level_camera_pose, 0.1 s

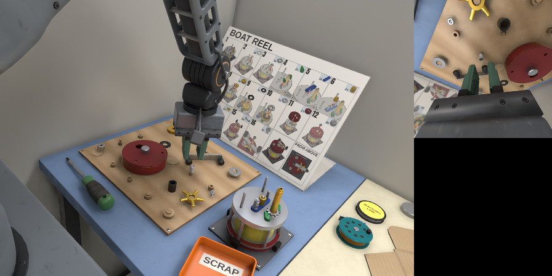R 30 396 586, -1 100 0, -99 -1 -17, 21. Base. Camera 455, 8 52 85, 99 -15 0
R507599396499600500401499483021 B500500500

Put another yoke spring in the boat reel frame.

R508600396
